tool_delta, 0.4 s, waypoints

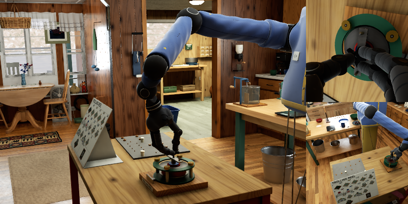R 63 408 1305, 34 93 16, -81 38 -44, 4, tips 0 -15 176, 15 12 177, -15 12 177. Base. Camera 1396, 0 17 99, 100 3 0

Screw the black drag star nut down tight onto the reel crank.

R498500501501499500496t500508497i500496499m500495499 B500500500
